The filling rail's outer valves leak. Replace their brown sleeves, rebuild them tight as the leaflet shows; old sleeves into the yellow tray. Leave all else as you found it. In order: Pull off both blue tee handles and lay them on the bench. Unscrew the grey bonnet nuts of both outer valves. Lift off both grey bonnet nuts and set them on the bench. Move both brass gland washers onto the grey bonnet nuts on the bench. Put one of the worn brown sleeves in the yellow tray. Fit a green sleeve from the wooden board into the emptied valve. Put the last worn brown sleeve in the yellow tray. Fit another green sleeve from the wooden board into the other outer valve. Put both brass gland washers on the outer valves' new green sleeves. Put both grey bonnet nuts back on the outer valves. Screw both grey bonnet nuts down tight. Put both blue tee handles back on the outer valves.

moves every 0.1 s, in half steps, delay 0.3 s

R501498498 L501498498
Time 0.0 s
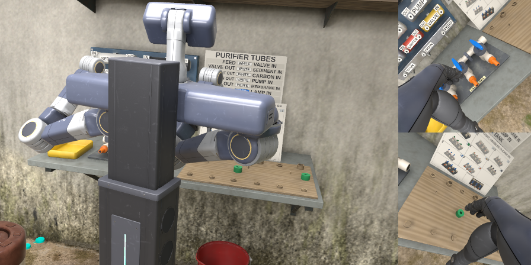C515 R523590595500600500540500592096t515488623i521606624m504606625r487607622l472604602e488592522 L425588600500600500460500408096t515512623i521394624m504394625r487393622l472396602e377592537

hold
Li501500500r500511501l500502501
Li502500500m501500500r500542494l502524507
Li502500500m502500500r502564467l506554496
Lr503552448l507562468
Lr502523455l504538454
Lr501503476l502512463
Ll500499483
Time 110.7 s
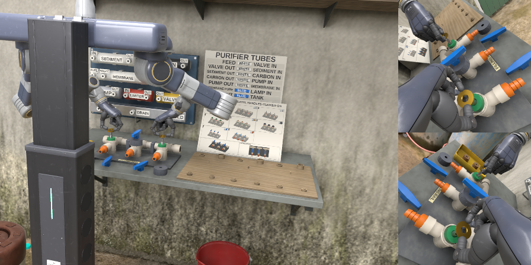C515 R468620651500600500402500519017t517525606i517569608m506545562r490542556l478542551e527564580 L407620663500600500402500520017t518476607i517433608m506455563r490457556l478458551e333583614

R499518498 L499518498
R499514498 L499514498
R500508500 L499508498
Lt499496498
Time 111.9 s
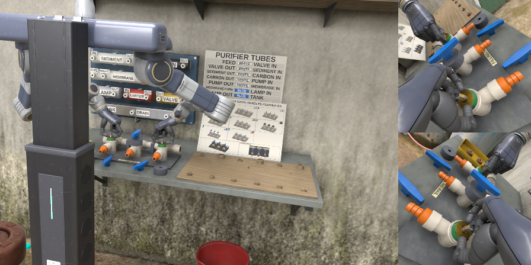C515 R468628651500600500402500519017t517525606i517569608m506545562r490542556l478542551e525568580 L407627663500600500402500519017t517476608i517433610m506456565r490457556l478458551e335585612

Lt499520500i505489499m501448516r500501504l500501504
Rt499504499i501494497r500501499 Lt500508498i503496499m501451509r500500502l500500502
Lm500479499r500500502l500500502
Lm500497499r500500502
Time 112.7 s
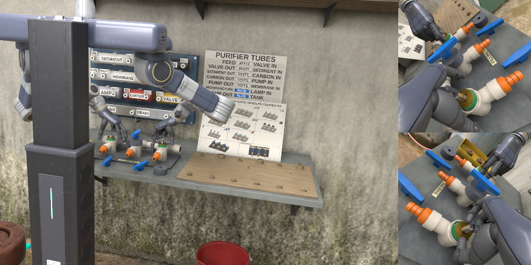C515 R468628651500600500402500519017t516525607i517568607m506545562r490543556l478542551e525568580 L407628663500600500402500520096t515512623i524397625m506391625r490459564l478460559e335586612

Rt501491513i499516516m499500529r500499502
Rt496475517i503531517m498523554r500497503l500500502
Rt498465513i504531510m500559554r500497506l500499503
Rt501471506i506521501m501554533r500499505l500498504
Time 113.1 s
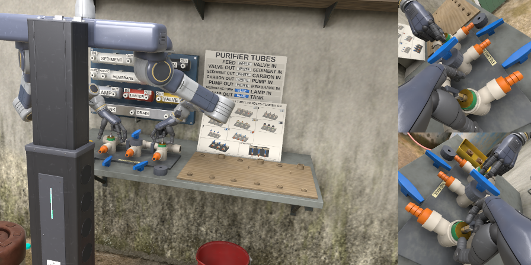C515 R468627651500600500402500519016t517525609i517568611m506543566r490543556l478542551e525568580 L407628663500600500402500520096t515512623i524397625m506394626r490460566l479461560e335586612

Rt501485499i505508499m501542515r500500504l500499503
Rt500495499i503503499m501532505r500500502
Rm500514500r500500502l501500502
Ri500501500m500507500r500500502
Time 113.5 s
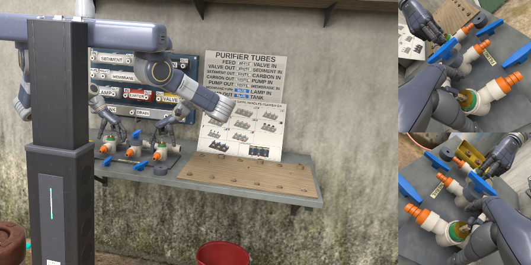C515 R468627651500600501402500519089t516491624i522603625m506588625r490540562l478540555e526567580 L407628663500600500402500520096t515512623i524397625m506394626r490460566l479461560e335585612

Rt500499500m500502500r500500502
R501492498t500506501i500490501m500493500r500500502l500499503 L499492498t500495501i500505500m500506499
R499472498t500511501i500488501m500487500 L499474498t500488501i500511500m500512499
R500454494t500514501i500487500 L496454493m500512500
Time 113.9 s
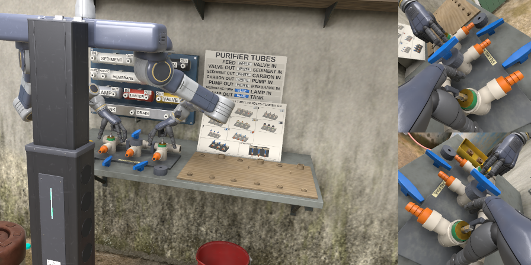C515 R468628651500600500402500519096t515488623i524606624m506607626r490540564l479540557e525568580 L407628663500600500402500520096t515512623i524397625m506394626r490460566l479461560e335586612

R501446475t500511501i500491500m500488500e519476488 L487446479t500487500m500513500
R503448453m500495500e527476471 L479448458t500494500i500501499m500506500
R503466432t500502499m500495500e527490452 L470466440t500494500i500505500m500505500e470510463
R503486420t500501498m500497500e523502439 L464486427t500495500i500504500e469520445
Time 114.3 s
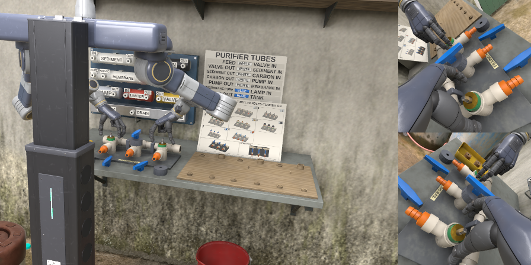C515 R468621650500600500402500519079t515499624i523592625m506595625r490540566l478539560e526566579 L406621662500600500402500519079t515501624i523408626m506405625r490460566l479461560e334584612

R504496415t500496500i500498500 L460496424t500498500i500501500m500501500e476528434
R506500415t500497500i501500500m500499500 L461502426i500501500m500501500e483530428
R506508417t500500499i501500500m500499500 L461510426e490530424
R504520422t500507500i500498500m500497500r500500499l501500499 L465520431e499530419
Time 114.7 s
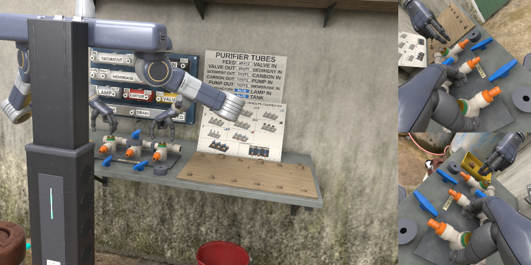C515 R469615635500600501402500519069t515504625i523588626m506588626r490540566l478539560e533563568 L399615648500600501402500519066t515493624i523412625m506412625r490460566l479461560e328587604

R502540437t500510500i499496500m500496499r500500497l501500497 L471540444e509528420
R501558456t500502500i499500500m500501500r500500501l501500500 L480560460e518526428
R502572479i500502500m500502500r500500501l500500501 L490574480e520520448
R501578496r500500502 L496578495e517514468
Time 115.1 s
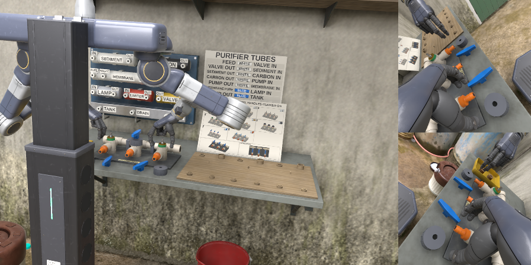C515 R470618617500600501402500520066t515506625i524586626m506586625r490540565l479539559e535565551 L391618633500600501402500519066t515493624i523412625m506412625r490460566l479461560e325594585

R500570500 L500570500e515510479
R499558498 L499558498e512506484
R499542498 L499542498
R499528498 L499528498
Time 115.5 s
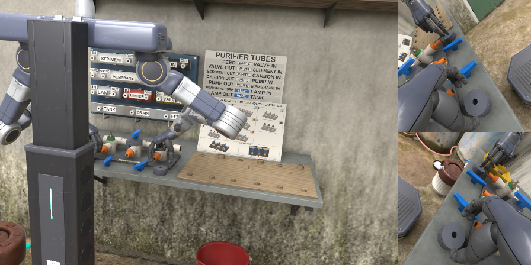C515 R470634613500600500402500519066t515506625i524587626m506587625r490540566l479539559e532571544 L389634630500600500402500519066t515493624i523412625m506412625r490460566l479461560e330599573

hold
R499502498 L498502499
hold
hold
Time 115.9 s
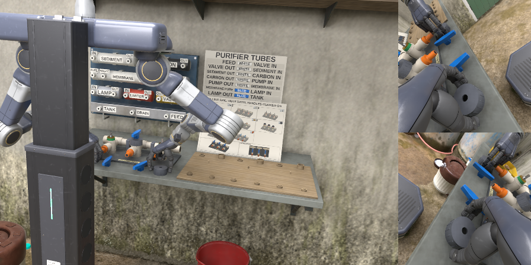C515 R470643613500600500402500519066t515506625i524587626m506587625r490540566l479539560e529575544 L389643630500600500402500520066t515493624i523412625m506412625r490460566l479461560e332600570

hold
Rt500501500i500499500m500498500 Lt500498500i500502500m500502500
Rt500505500i500495500m500495500 Lt500495500i500505500m500505500
Lt500495500
Ri500496500m500495500 Lt500495500i500505500m500505500
Rt500504500i500495500m500495500 Lt500496500i500505500m500505500
Rt500504500i500495500m500495500 Lt500496500i500505500m500505500
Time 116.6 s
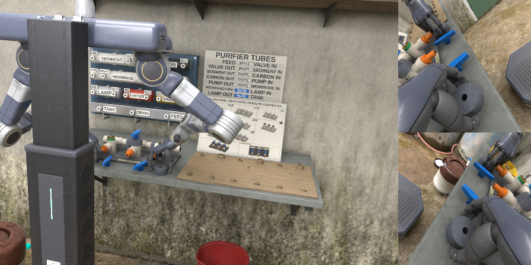C515 R470643613500600500402500519063t515507625i524586626m506585625r490540566l479539560e529575544 L389643630500600500402500520062t515492624i523414625m506414625r490460566l479461560e332600570

Rt500504500i500495500m500495500 Lt500501500i501500500m500505500
Rt500502500i500499500m500499500 Lt500498500i500501500m500501500
Rt500510499i500497499m500497499r500500498l500500499 Lt500490499i500504499m500503499r500499499l500500498
Rt501517498i499494499m500493498r500500497l501500497 Lt501481498i499508499m500506499r500500497l500500497
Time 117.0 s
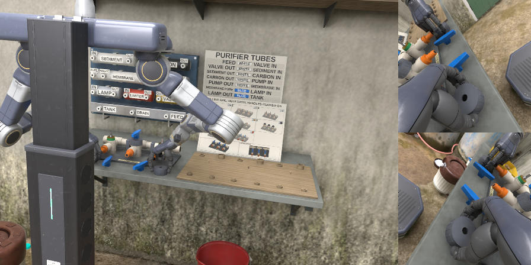C515 R470643613500600500402500519054t515511625i524580626m506580625r490540566l479539560e529575544 L389643630500600500402500520053t515488624i523419625m506420625r490460566l479461560e332600570

Rt501520497i499491499m500491498 Lt501480497i499509499m500508498l501500497
R498488499t501520497i499489499m500489498r500500497l501501497 L499484498t501480497i499510499m500509498r500500497l501499497
R498474499r500500497l501500497 L499464498i499511499m500510498r500500497
R499460498 L499440498l500500498
R499452498r500500497l500500498 L499422498r500500497l500500498
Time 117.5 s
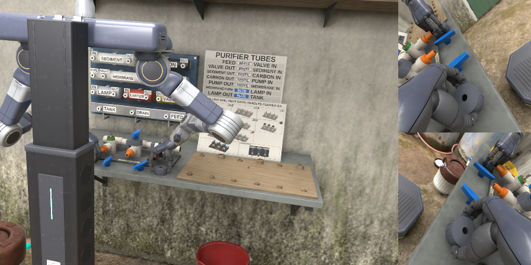C515 R470643613500600500402500519051t515513624i524580625m506579625r490540563l479539557e529575544 L389643630500600500402500520051t515486624i524420625m506421625r490460563l479461557e332600570

R500446500 L504408507500490500500
R498440501r500501497l500501498 L510402520500478500500r500499497l500499498
R498434507499496498500e518470524 L522418537500460500500
R497430518500492500500e518466538 L531446555500440500500
